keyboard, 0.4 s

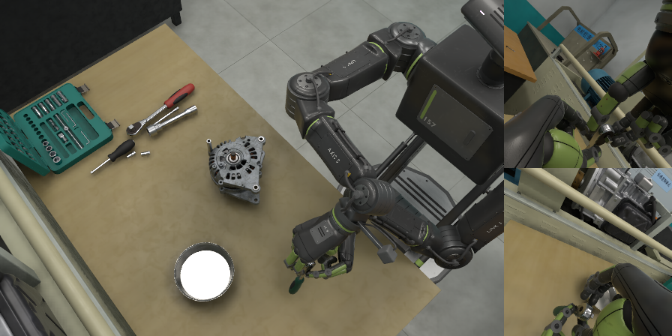R 115 986 303, -3 100 -7, -93 -5 -37, 34, tips 15 22 124, 23 71 125, 6 71 125, -10 40 66, -21 39 60. L 115 1019 301, -90 6 -42, -42 10 90, 1, tips 17 -36 124, 18 -57 125, 7 -45 63, -10 -43 56, -22 -42 51. Camera 1968, -1 88 47, 100 1 0

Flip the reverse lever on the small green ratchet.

R> x9 thumb 0 5 0 index 0 -5 0 middle 0 -5 0 L> x1
